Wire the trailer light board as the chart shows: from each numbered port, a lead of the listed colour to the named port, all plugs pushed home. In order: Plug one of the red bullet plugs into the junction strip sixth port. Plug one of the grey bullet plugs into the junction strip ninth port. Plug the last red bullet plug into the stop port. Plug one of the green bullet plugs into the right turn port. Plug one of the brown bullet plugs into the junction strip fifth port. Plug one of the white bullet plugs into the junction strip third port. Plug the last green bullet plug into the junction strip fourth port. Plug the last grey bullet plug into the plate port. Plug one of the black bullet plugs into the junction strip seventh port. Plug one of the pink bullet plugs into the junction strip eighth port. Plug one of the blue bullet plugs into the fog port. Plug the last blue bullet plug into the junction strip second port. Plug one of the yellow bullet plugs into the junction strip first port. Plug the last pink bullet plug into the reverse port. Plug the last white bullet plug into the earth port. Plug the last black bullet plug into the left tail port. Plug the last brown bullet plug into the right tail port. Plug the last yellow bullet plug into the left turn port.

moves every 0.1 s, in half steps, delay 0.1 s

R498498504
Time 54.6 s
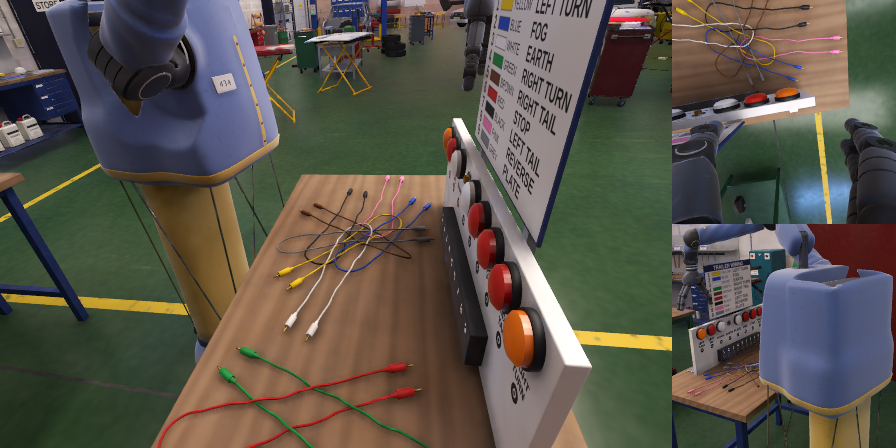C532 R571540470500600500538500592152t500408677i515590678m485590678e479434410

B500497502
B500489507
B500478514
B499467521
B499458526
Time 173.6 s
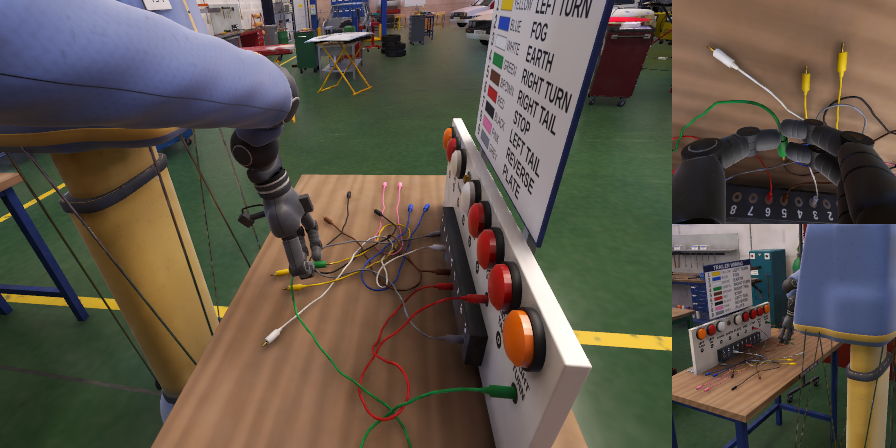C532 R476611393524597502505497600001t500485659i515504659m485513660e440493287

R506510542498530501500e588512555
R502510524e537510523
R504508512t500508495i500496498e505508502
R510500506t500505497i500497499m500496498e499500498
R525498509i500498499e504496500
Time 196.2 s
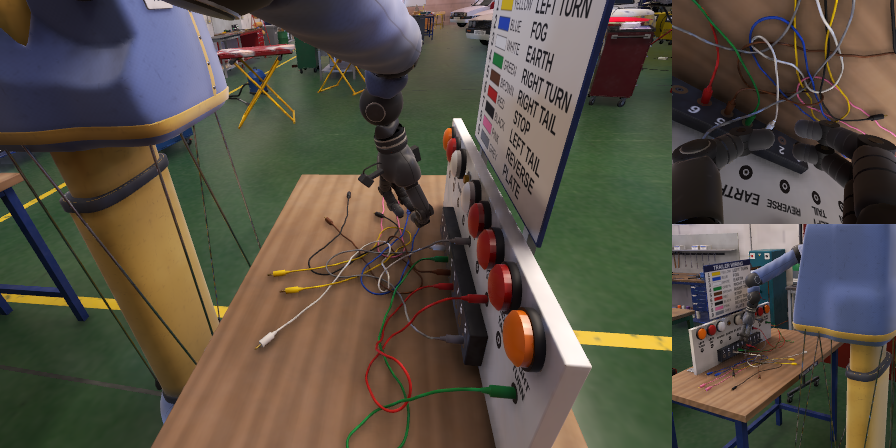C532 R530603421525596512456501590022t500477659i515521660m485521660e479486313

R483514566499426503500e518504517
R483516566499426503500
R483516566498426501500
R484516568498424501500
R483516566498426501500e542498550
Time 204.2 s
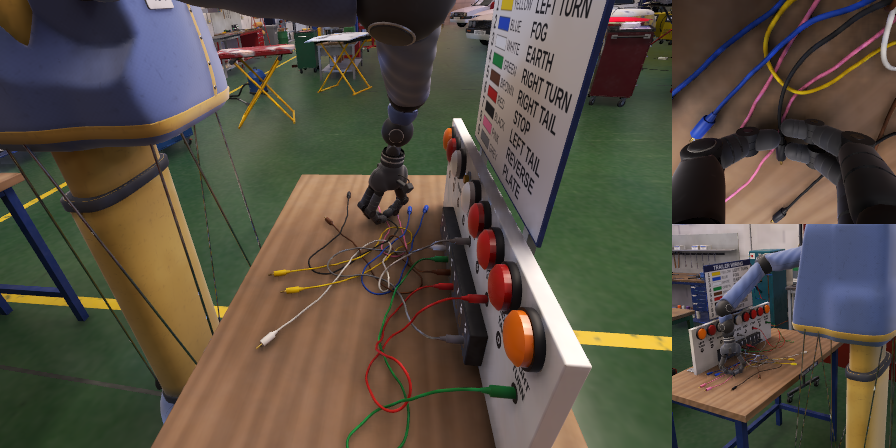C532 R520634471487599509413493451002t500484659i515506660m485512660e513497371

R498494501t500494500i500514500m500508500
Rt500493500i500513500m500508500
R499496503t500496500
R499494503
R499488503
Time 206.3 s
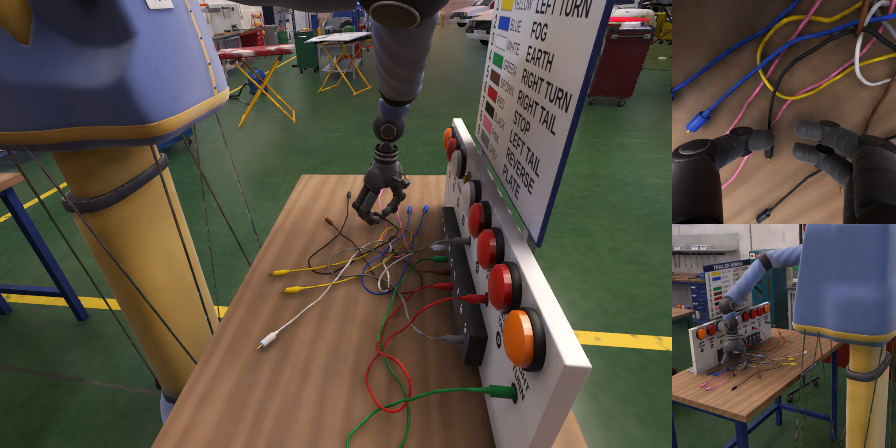C532 R518632467492600505417496445021t500478658i515521660m485521660e513492369

R497502506
R492500511
R488498520
R483498527
R478500532
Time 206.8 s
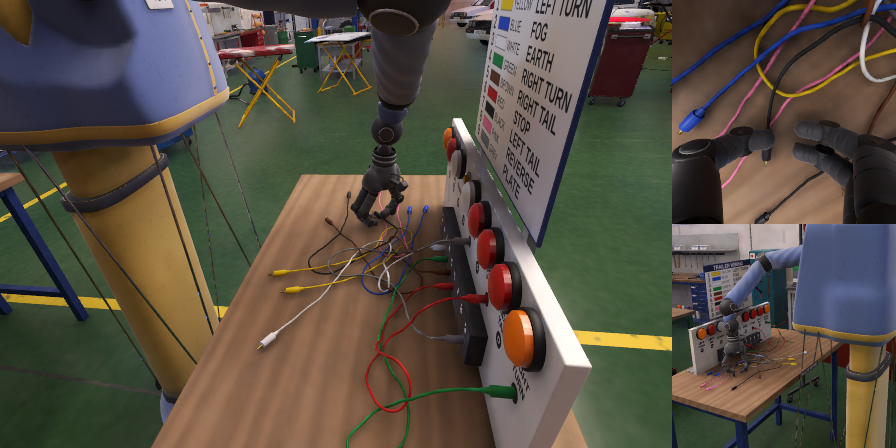C532 R517633468492600505417496445021t500478658i515521660m485521660e513494371

R475500534t500499501
R477500533
R478500530t500499502
R483498523
R490498515t500498502
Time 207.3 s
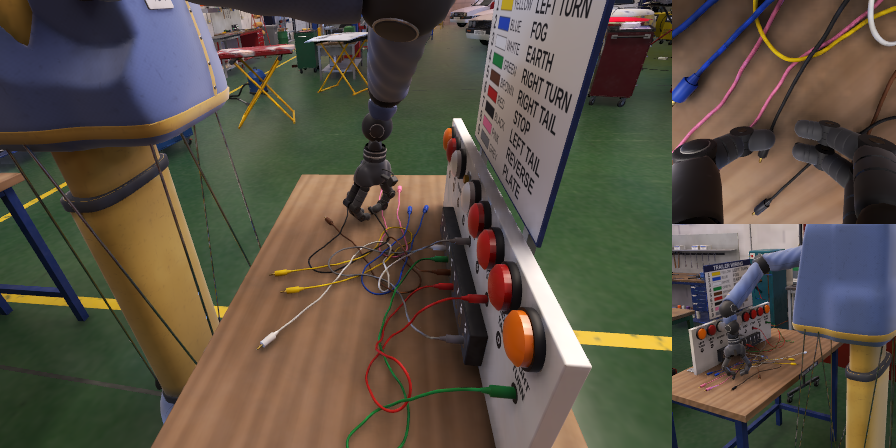C532 R511633476492600505417496445020t500478658i515521660m485521660e515496377

R496496509
R498490505
R499476507503500501500e502482495
R501464511505500502500
R503460523514500504500
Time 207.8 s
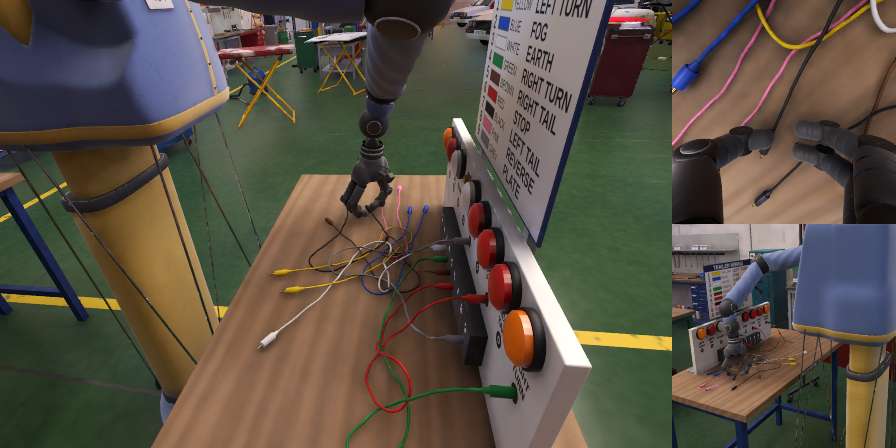C532 R510630479492599507417497445022t500477660i515521660m485521660e515493377

R502466533520500508500t500501499
R502478529516500505500
R500488521509500504500
hold
R498498505
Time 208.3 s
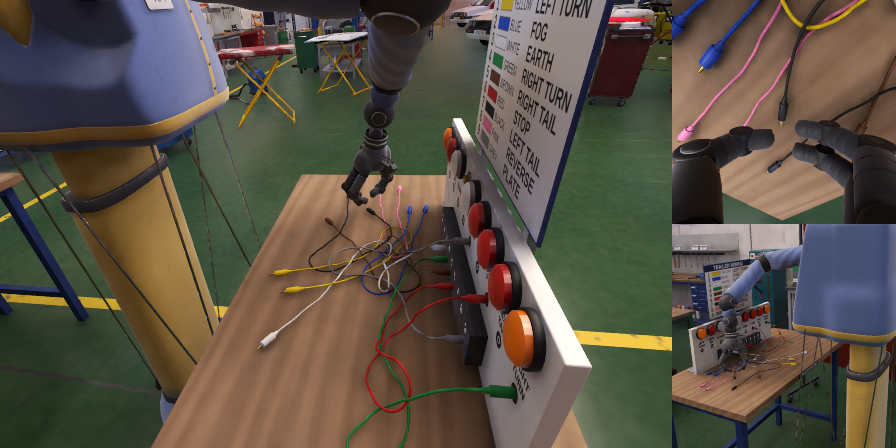C532 R511624485488598518417500445021t500477659i515521660m485521660e514494372

hold
hold
R502502495
R507508487499504498500
R513522477499510498500
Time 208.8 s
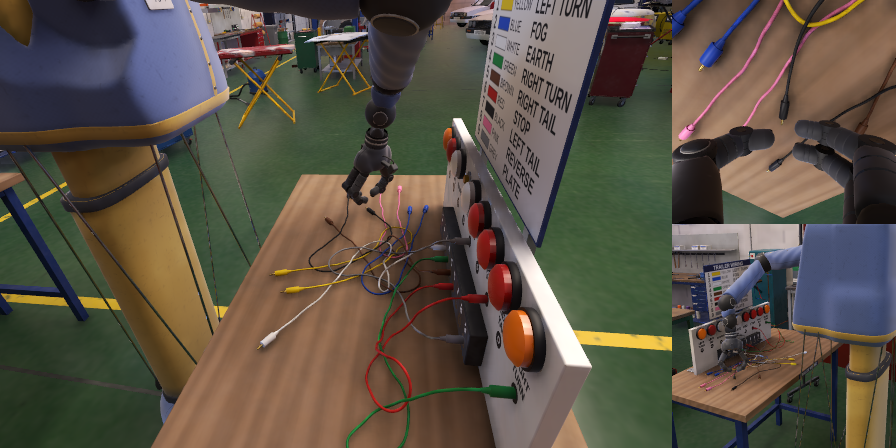C532 R511624484487598518417499445021t500477659i515521660m485521660e514494372

R516534471502512499500
R514540475502508499500
R508538485500504500500
R501526497
R499514503
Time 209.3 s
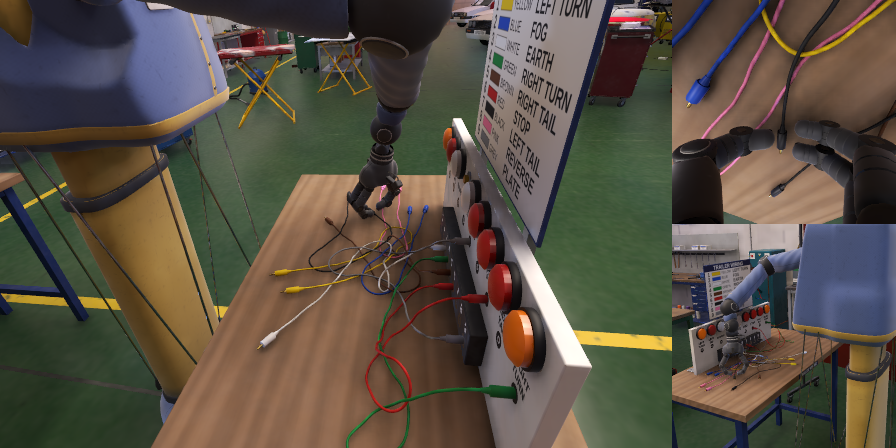C532 R515633478489597519413500451021t500477659i515521660m485521660e511500366

R499504503
Ri500500501
R499502503i500500502
hold
hold
Rt500505500i500497502m500496501
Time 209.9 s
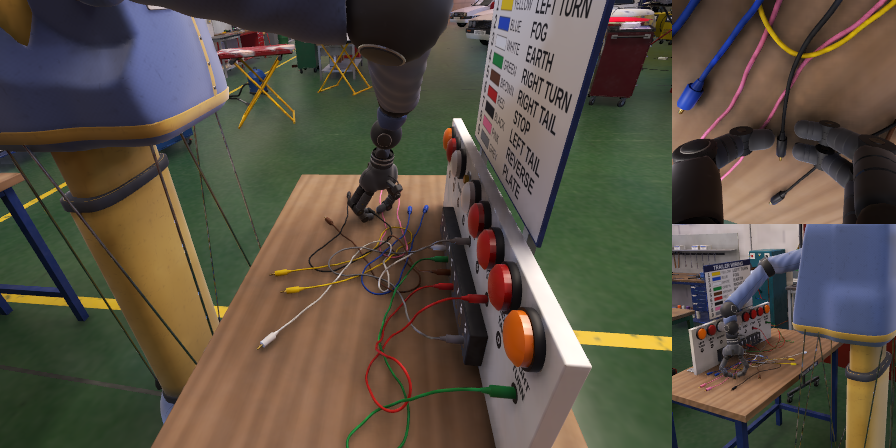C532 R515635478489598519413500451021t500477659i515521659m485521660e511501367

hold
Ri500496501m500495500
Rt500503500i500496502m500495500
Rt500503500m500495500
Rt500503500i500497502m500495500
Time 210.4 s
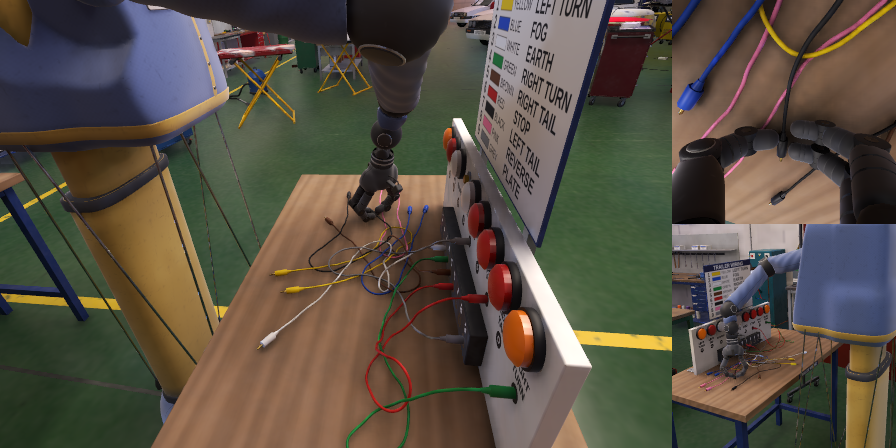C532 R515635478489598519413500451010t500483659i515516659m485515660e511501367

Rt500504500i500497502m500495500
Rt500499500i500496502m500499500
Ri500496501m500500499
Ri500496501
Ri500496501
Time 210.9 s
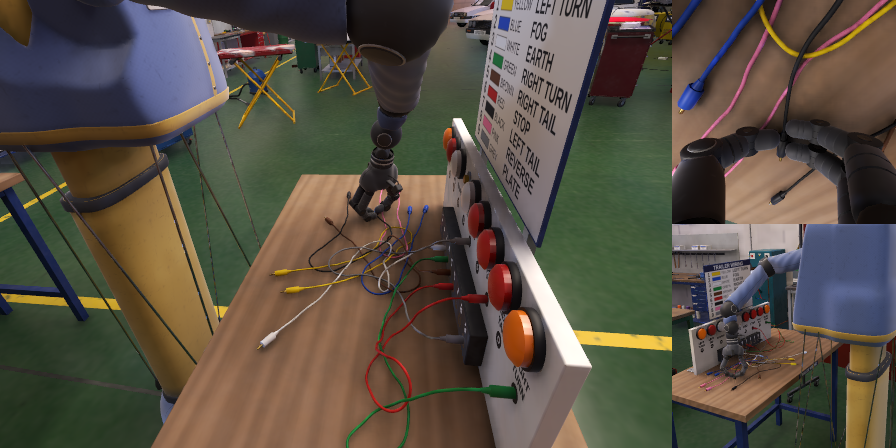C532 R515635478489598519413500451006t500484659i515511659m485513660e511501367

hold
Ri500496501
hold
Ri500496501
Ri500496501
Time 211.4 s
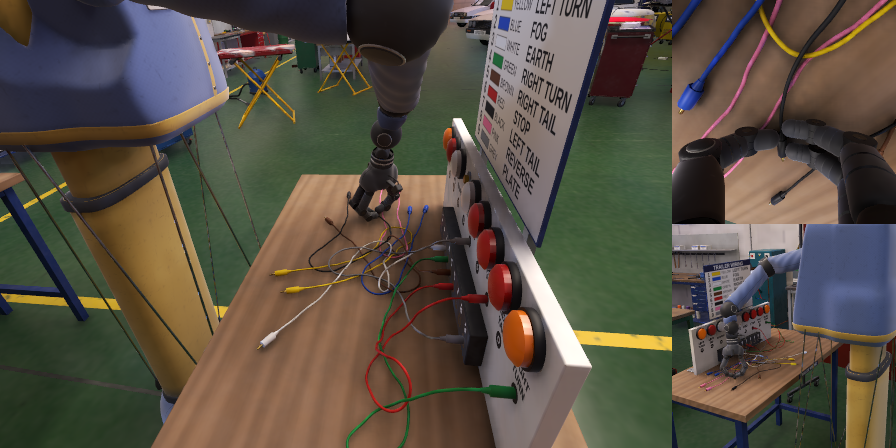C532 R515635478489598519413500451004t500483659i515507659m485513660e511501367

Rt500502499i500501501m500499500
Rt500505498i500499500m500497499
R498498501
R496492502t500505498i500499500
R496484502t500505497i500498499m500496498
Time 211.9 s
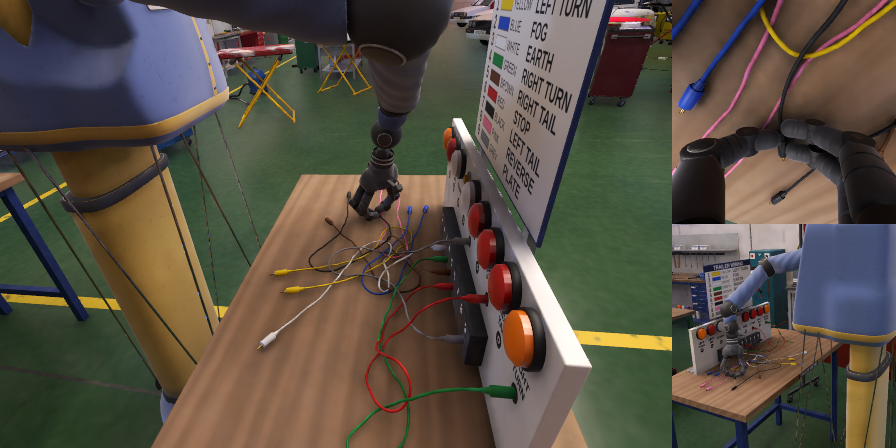C532 R515634478489598519413500451003t500484659i515506660m485513660e511501367

R499476503t500506497i500497498m500495498
R499470503t500504498i500498499m500496499
R497464504e504474498
R496466502
R499474503t500505498
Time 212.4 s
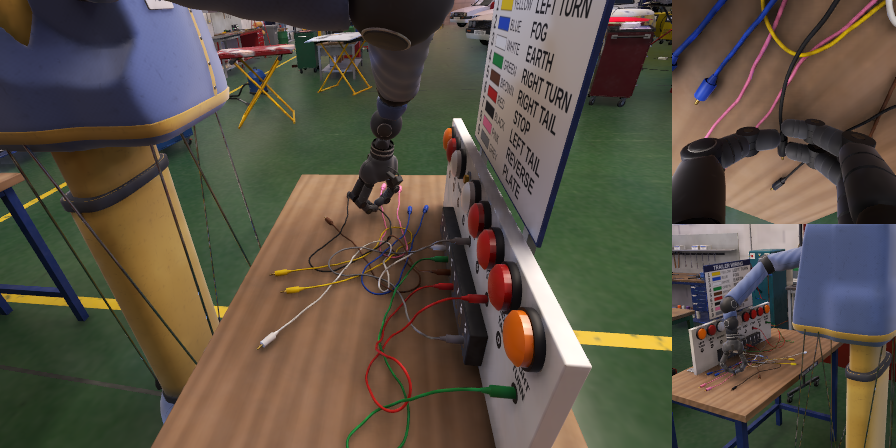C532 R515627478489598519413500451002t500484659i515506660m485513661e511497366

R501484502
hold
R498496501
R496498502
hold
R496492497
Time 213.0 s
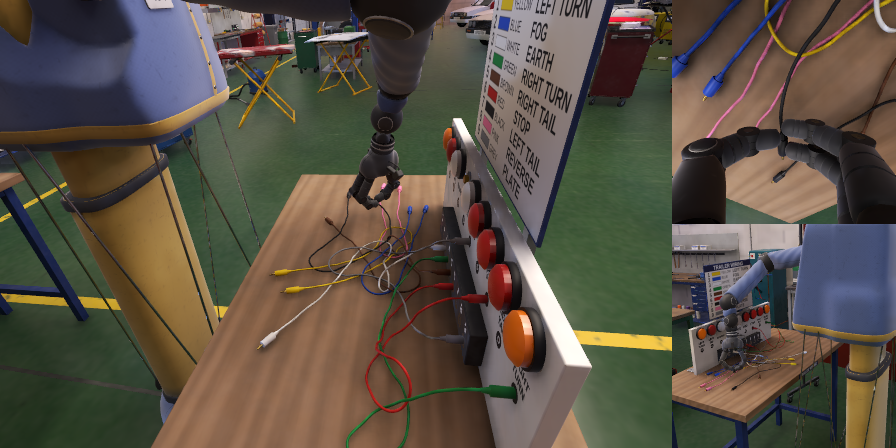C532 R515625478489598519413500451002t500485660i515506660m485513661e511494365

R496480488
R494468463500506500500
R489462429500514500500
R487462403500530500500t500505497i500497499m500496498e452478394
R485468392499550503500e438486379
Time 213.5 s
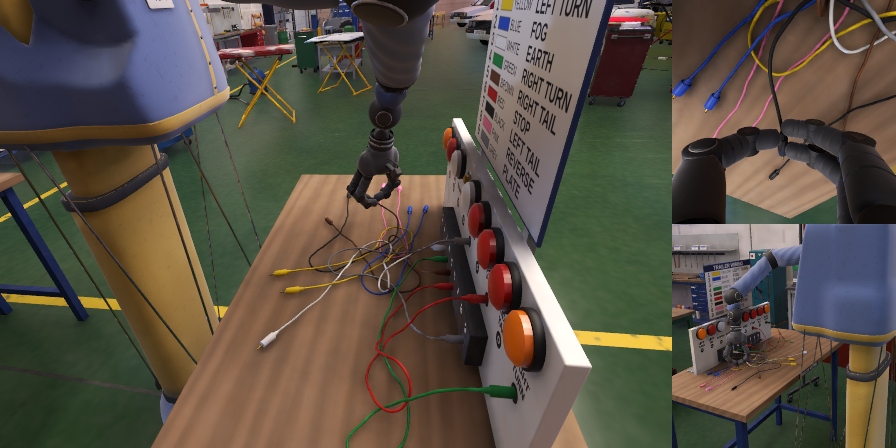C532 R513618467491598520409500458002t500485660i515506660m485513661e508491356

R483476391500564504500e426492374
R482480394502570504500t500506496i500496498m500495497
R484482398502570504500t500507496m500494497
R484484398502570504500i500495498
R483486396502572504500t500508495i500495497m500493496e402496398
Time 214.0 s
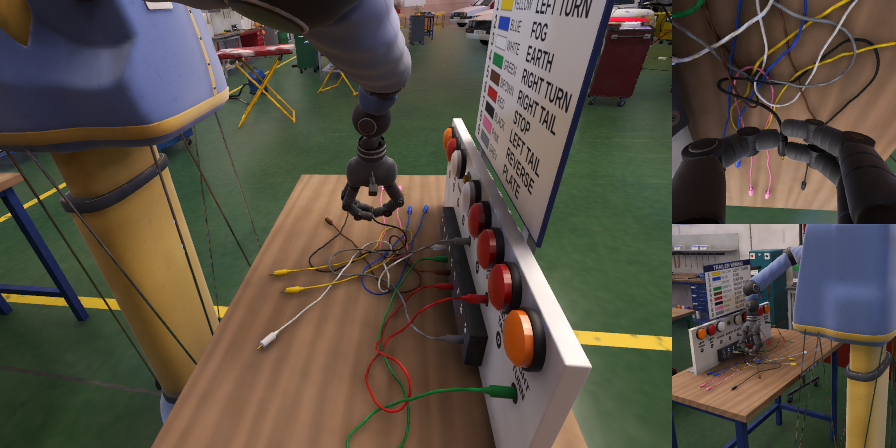C532 R510613438502597524401498516002t500485660i515506660m485513661e488488323

R483488396502572504500t500509494i500494496m500492496e400496406
R486488397502570504500e399494413
R487490396504570503500i500494497e394496420
R488490397503572501500e395494427
R490492396503572501500e399494438
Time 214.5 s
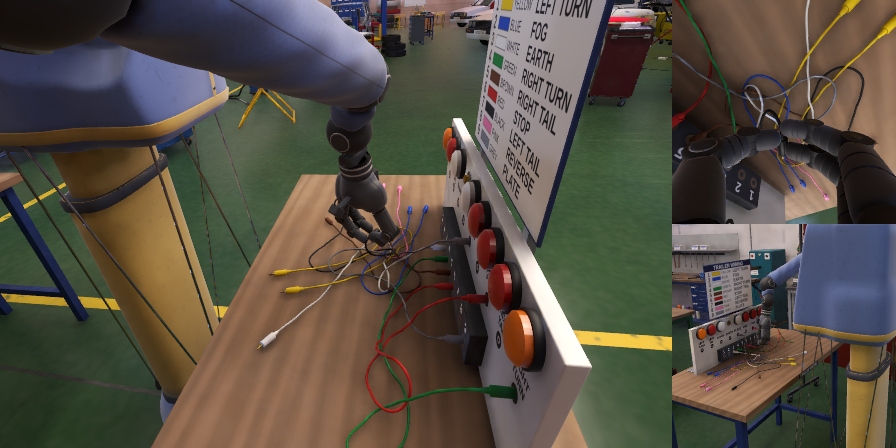C532 R506610407516597521438494578001t500485660i515505660m485513661e456487296

R495496396503570501500e403494445
R501502395502570499500e410498455
R519516408502572499500e439506471
R543536432502572499500e484520495
R565548456502560499500e520524512
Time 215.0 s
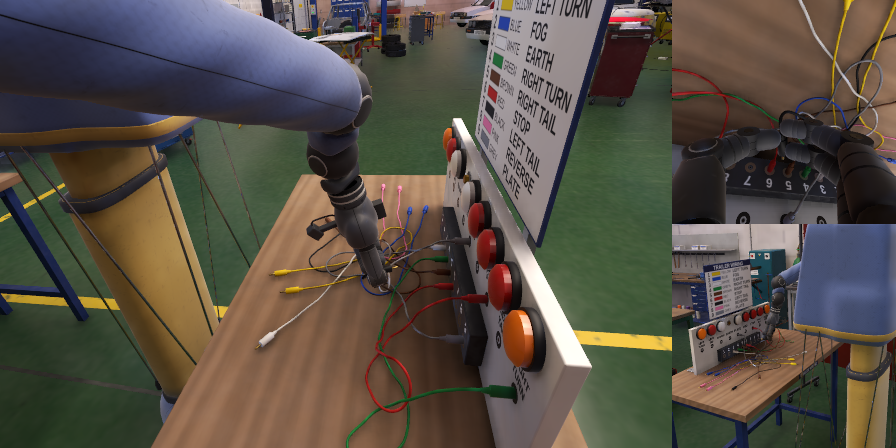C532 R509612383525596511492491599001t500485660i515504660m485512661e439486286

R579550478499544498500
R574542490499526498500
R557526497499512498500
R533512498
R516504500t500508495i500496498m500493497
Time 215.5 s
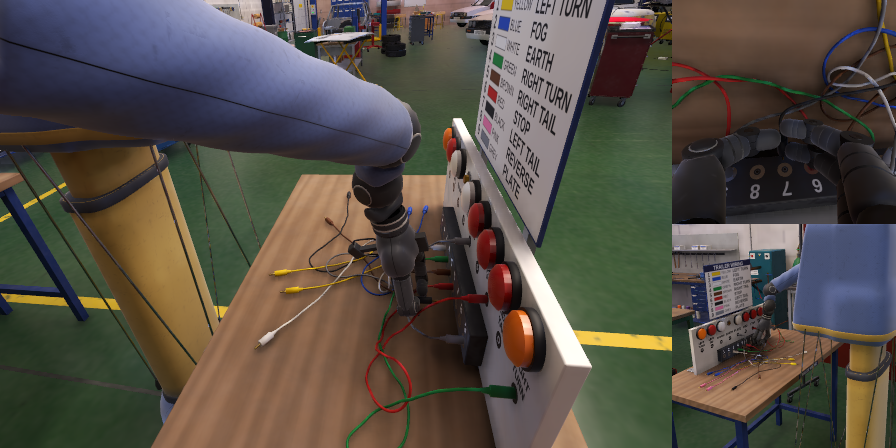C532 R527624377527596503522490597001t500485660i515504660m485512661e448493292

R507500501t500506497i500498499m500495498
hold
hold
hold
hold
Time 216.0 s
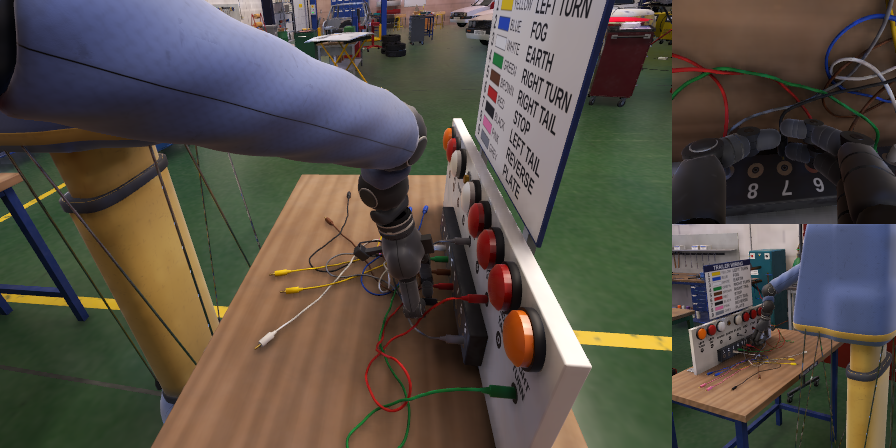C532 R528624377528596503521490597001t500485660i515505660m485512661e449493292

hold
hold
hold
R499496503
hold
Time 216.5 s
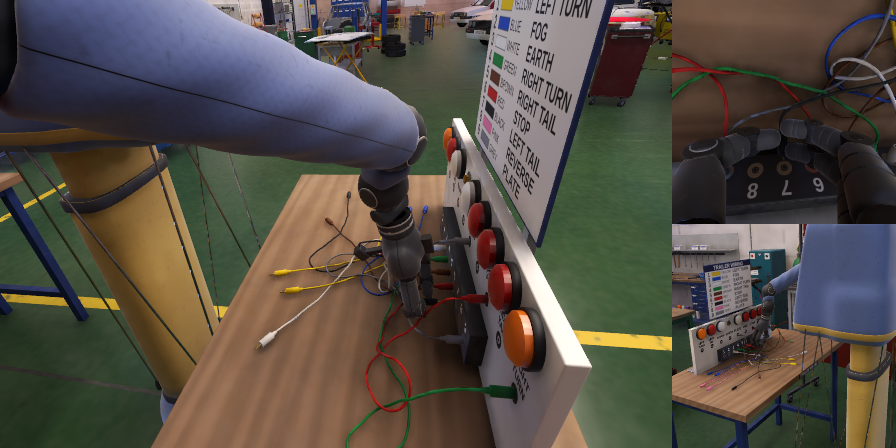C532 R528624377528596503521490597001t500485660i515505660m485512661e449493292

hold
hold
hold
hold
R505496502499502498500
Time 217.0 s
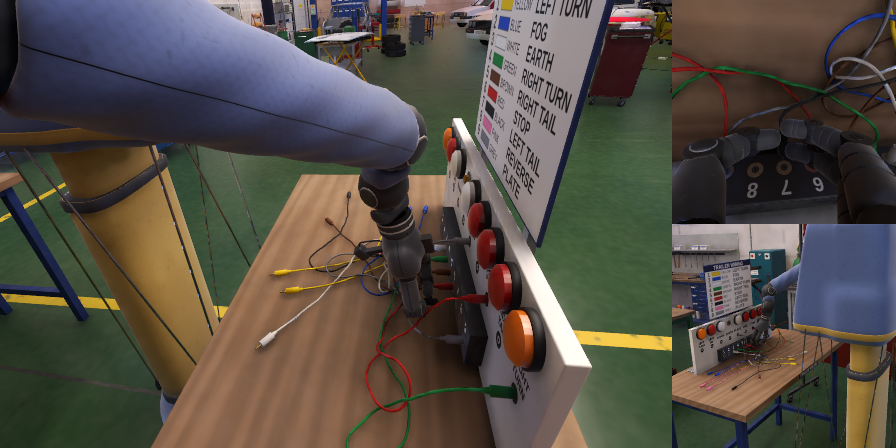C532 R528624377528596503521490597001t500485660i515505660m485512661e449493292

R513496502499504498500
R515496503
R515494503
R513496502
R510498502
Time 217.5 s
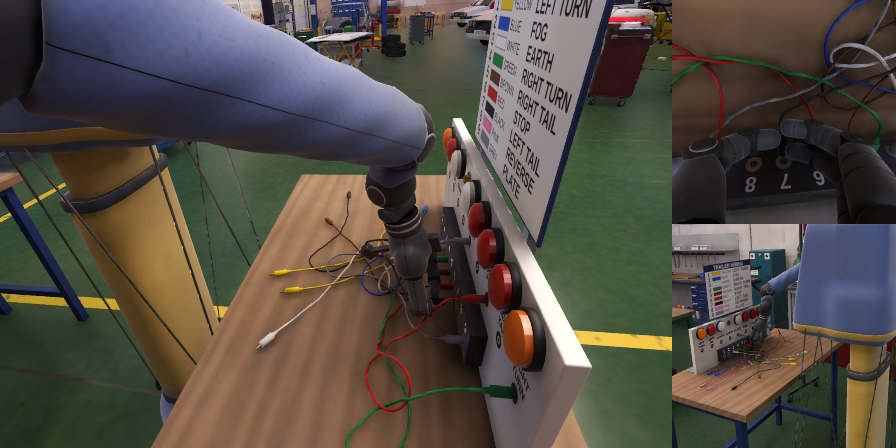C532 R532624377529596503523491597001t500485660i515505660m485512661e451494294

R509500500e506496503
R509498500
R507498501
R505498502t500506496
hold
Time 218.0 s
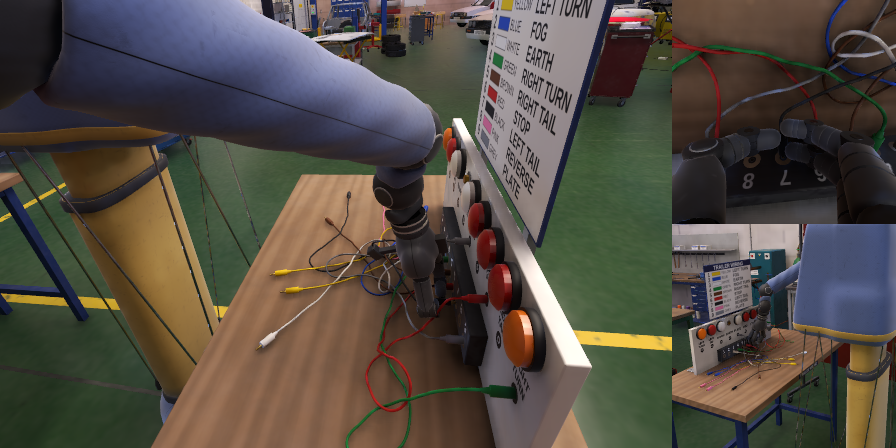C532 R534624376529596503523491597001t500485660i515505660m485512661e453493295

Rt500507496i500497498
Rt500508495i500496498m500494497
Rm500493497
Rt500511493i500494496m500491496
Rt500517489i500489493m500487493
R501496502t500522485i500485490m500482490
Rt500522484
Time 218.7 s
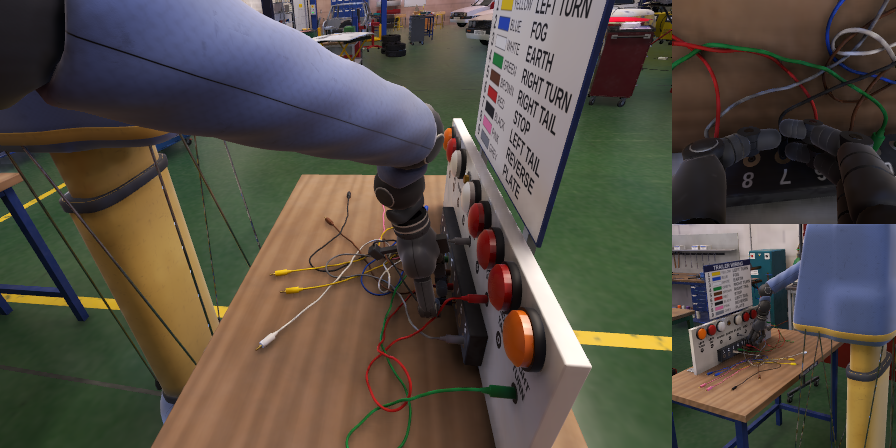C532 R535624376529596502523491597000t500485661i515503659m485512660e453493295

R501496502t500522484i500486491
R503496501i500486491m500481490
R504496503
R505496502t500523483
R510496502
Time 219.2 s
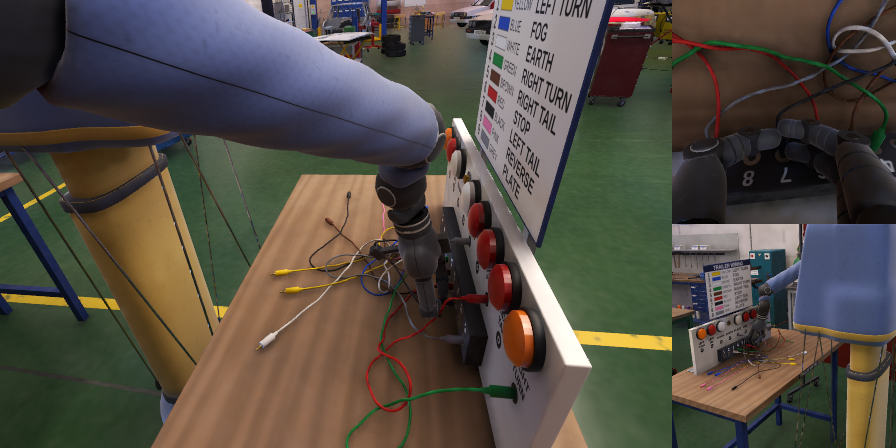C532 R535624376529596502523491597000t500485661i515502659m485512660e453493295

R514496501
R516496500
R518496500
R516496500
R515496499
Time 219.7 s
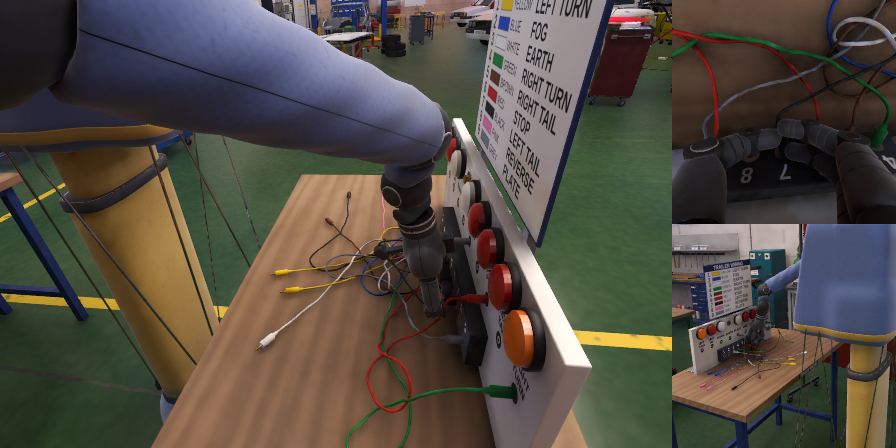C532 R537624376528596503523491597000t500485661i515502659m485512660e454493295

Rt500523483
R512496501t500516488i500494494m500488493
R507496501t500503496i500508499m500499498
R505496502t500494497i500515500m500508500
R504496503t500492498i500518501m500509500
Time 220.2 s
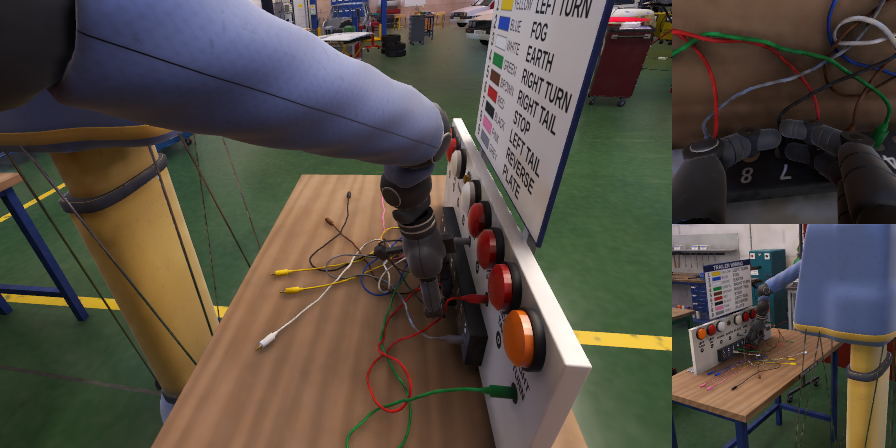C532 R537624376529596502523491597004t500484659i515508658m485514659e454493295

R501494502t500491499i500518502m500509501
R493494504t500494500i500508502m500504501
R487490505t500496500i500501501
R480486506
R480482504
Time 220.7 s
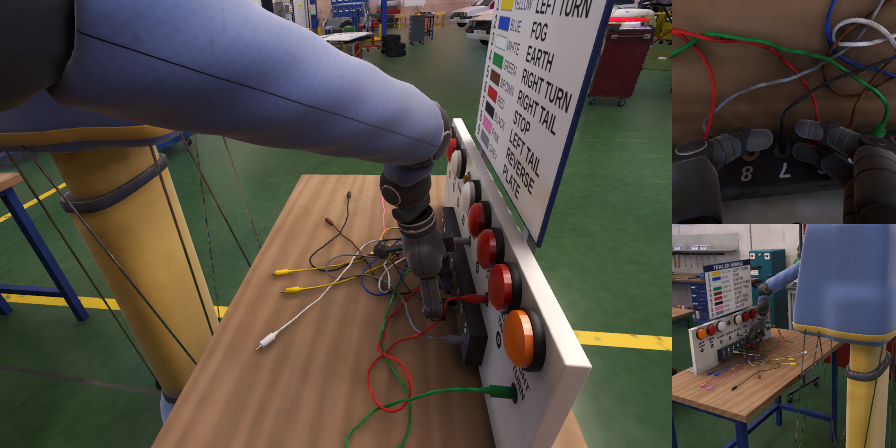C532 R536623376529596503523491597024t500475658i515522660m485522660e454493295

R480482504t500502501
R484486504
R490490503t500503500
hold
R497494504
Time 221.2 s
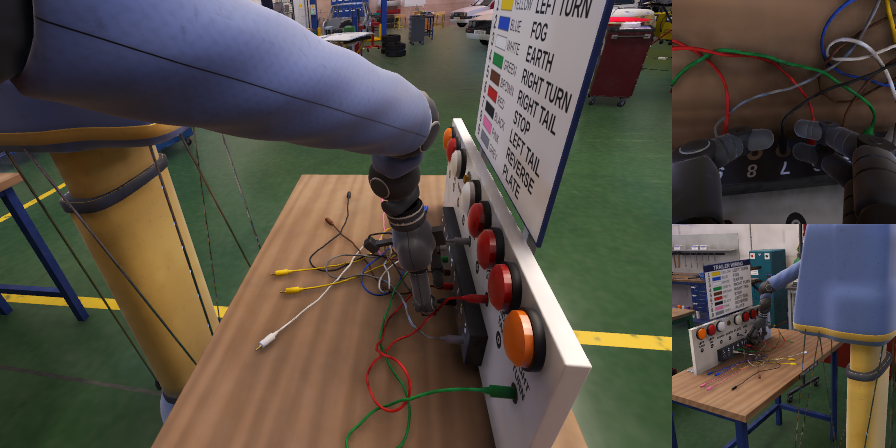C532 R533620376529596503523491597022t500477659i515521660m485522660e451492293

hold
hold
hold
R495496503
R486492503
R465482507e483490489
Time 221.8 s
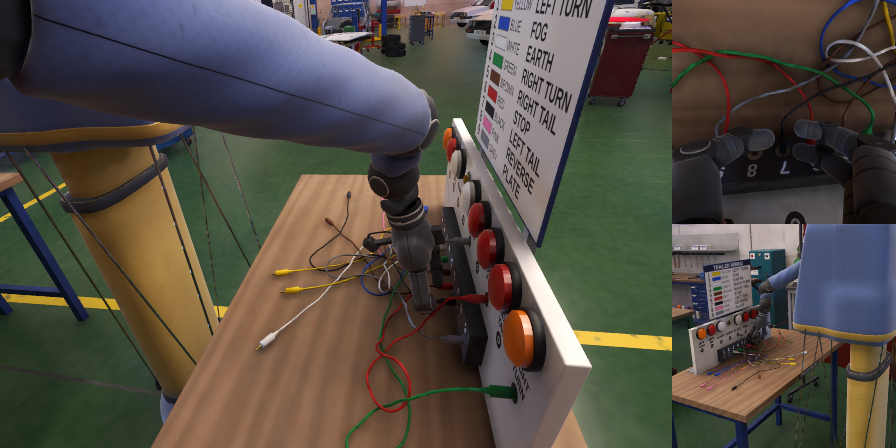C532 R532620377529596503523491597021t500477659i515521660m485522660e451492293

R443470512e472484481
R420450516500494500500e455480474
R408438524498484501500e455472474
R428446561496474502500
R461464600495464503500
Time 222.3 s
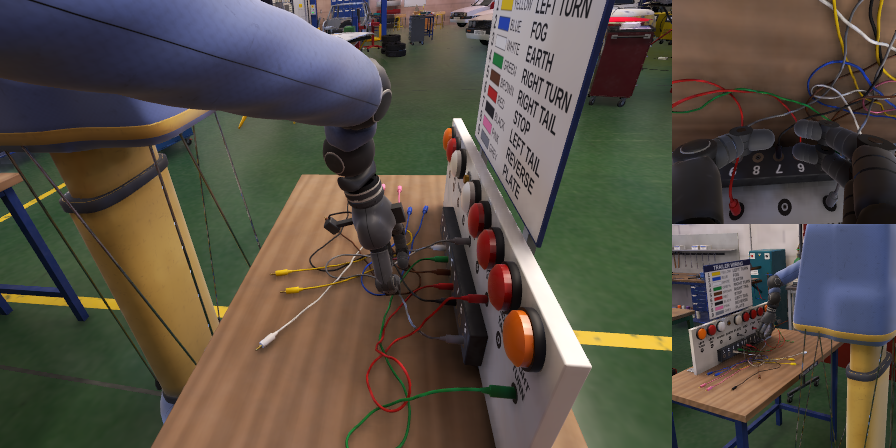C532 R513607383529596505512491599021t500477659i515521660m485522660e444486289

R488484626493458504500e598504557
R502494632493456504500e611506572
R507500632492456502500e611508577
R508500630494456501500e603510583
R508502630494454501500e599512588
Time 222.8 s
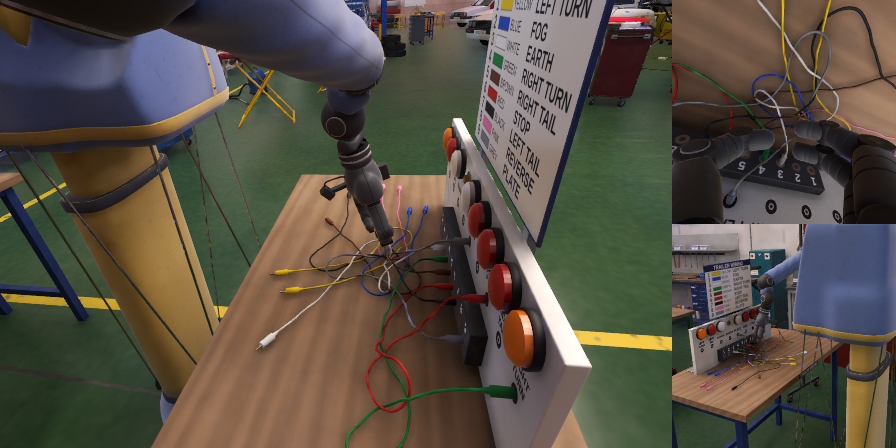C532 R513606413525596509477497597021t500477659i515521660m485522660e468487304

R510504629496456500500e592512596
R512508629495456498500e588514601
R515508630495456498500e582514606
R517508629495456498500e574512605
R517508629494456497500
